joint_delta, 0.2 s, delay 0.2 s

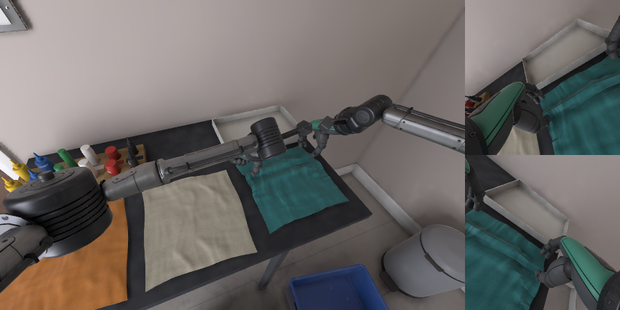R joints 62 69 -69 95 73 -47 15, 536 -323 45, -10 5 -99, 97 24 -8, 36, tips 14 32 124, 21 84 125, 4 82 125, -10 42 60, -22 40 55. L joints 68 0 -81 80 28 -90 93, 493 -129 46, -6 -9 -99, -96 -26 8, 36, tips 15 -31 124, 21 -84 126, 4 -81 125, -10 -40 66, -21 -39 60. Torso joints 259. Base. Head -9 41. Camera 130 -13 511, 67 -11 -74, -15 -99 2

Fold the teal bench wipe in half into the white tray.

R467569500571478557530499t500500500i500500500m500500500r500500500l500500500 L490494474548465460535500t500500500i500500500m500500500r500500500l500500500 B500500500 E499500
